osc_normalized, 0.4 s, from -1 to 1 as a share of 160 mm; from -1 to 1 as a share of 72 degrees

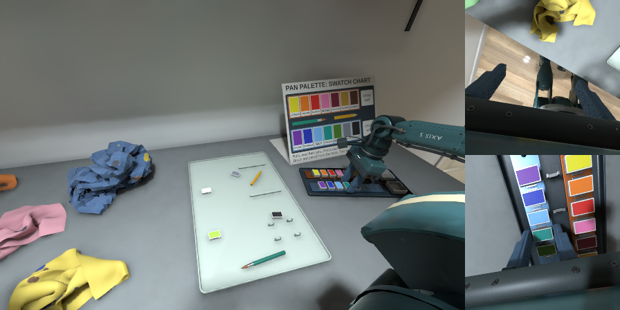R 322 -600 25, 9 15 -98, 85 -52 -1, 35. L 283 210 283, 0 0 -100, 0 -100 0, 110. Base. Head -30 36. Camera 105 -44 480, 70 -40 -59, -50 -87 0

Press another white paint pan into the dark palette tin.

[0.139, 0.159, 0.142, -0.011, 0.005, 0.059, 0.37, 0.000, 0.000, 0.000, 0.000, 0.000, 0.000, -1.00, 0.000, 0.000, 0.000, 0.000, 0.000]
